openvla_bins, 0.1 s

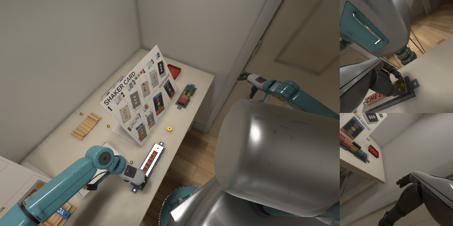R 405 -137 820, 1 18 98, -45 -88 17, 96, tips 15 -12 123, 21 106 124, 4 106 125. L -132 279 629, -5 54 84, -97 -22 9, 4, tips 8 -32 126, 27 -58 125, 7 -44 70. Base. Camera 1528, 4 -54 -84

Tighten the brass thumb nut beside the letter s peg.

128 128 128 128 128 128 255 128 128 128 128 128 128 128 128 128 128 128 128 128 128 128 10 127 130 128 129 126 128 128 128 128 128 128 128
